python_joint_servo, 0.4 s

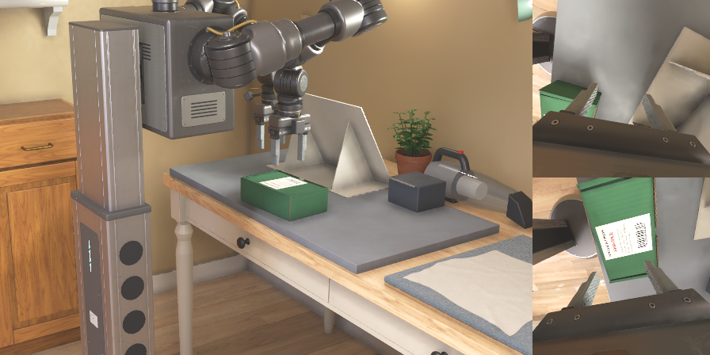R joints 106 5 -118 124 -59 0 -68, 375 -72 176, -1 0 -100, 100 5 -1, 80. L joints 102 20 -120 107 -62 3 93, 491 160 155, 0 0 -100, 99 14 0, 80. Torso joints 773. Base. Camera -856 -1643 733, 57 77 -29, 81 -59 1
right.servo_j([1.849, 0.090, -2.054, 2.173, -1.032, -0.003, -1.183])
right.gripper.move(0.080)
left.servo_j([1.772, 0.341, -2.091, 1.860, -1.086, 0.058, 1.622])
left.gripper.move(0.080)
torso.move(0.773)
base.move(0.000, 0.000, 0.000)

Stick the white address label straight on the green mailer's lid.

right.servo_j([2.012, 0.254, -2.024, 2.392, -1.037, 0.065, -1.137])
left.servo_j([1.772, 0.340, -2.090, 1.860, -1.086, 0.058, 1.623])
